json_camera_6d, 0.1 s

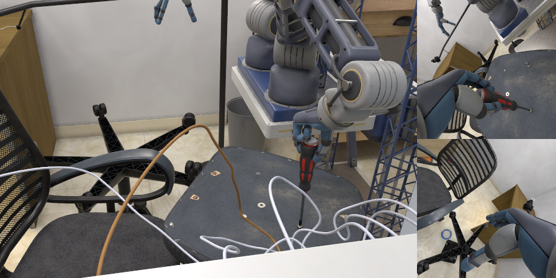R -91 -337 1220, 0 86 51, -98 9 -16, 81, tips 13 -10 103, 18 89 104, 3 90 105, -11 90 102. L 193 23 819, -3 84 55, 48 49 -73, 21, tips 12 -20 104, 20 -52 105, 5 -55 105, -8 -36 47. Camera 1289, 1 -86 -51
{"right": {"position": [-0.091, -0.337, 1.220], "rotation": [0.179, 0.506, -0.844, -0.984, 0.089, -0.156], "gripper": 0.081, "thumb": [0.013, -0.010, 0.103], "index": [0.018, 0.089, 0.104], "middle": [0.003, 0.090, 0.105], "ring": [-0.011, 0.090, 0.102]}, "left": {"position": [0.193, 0.023, 0.819], "rotation": [0.877, -0.238, 0.416, 0.479, 0.493, -0.727], "gripper": 0.021, "thumb": [0.012, -0.020, 0.104], "index": [0.020, -0.052, 0.105], "middle": [0.005, -0.055, 0.105], "ring": [-0.008, -0.036, 0.047]}}

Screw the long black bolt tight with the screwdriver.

{"right": {"position": [-0.091, -0.337, 1.220], "rotation": [0.179, 0.506, -0.844, -0.984, 0.087, -0.156], "gripper": 0.081, "thumb": [0.013, -0.010, 0.103], "index": [0.018, 0.089, 0.104], "middle": [0.003, 0.090, 0.105], "ring": [-0.011, 0.090, 0.102]}, "left": {"position": [0.192, 0.022, 0.819], "rotation": [0.770, -0.317, 0.554, 0.637, 0.432, -0.638], "gripper": 0.005, "thumb": [0.013, -0.042, 0.097], "index": [0.019, -0.048, 0.104], "middle": [0.005, -0.039, 0.097], "ring": [-0.008, -0.036, 0.047]}}
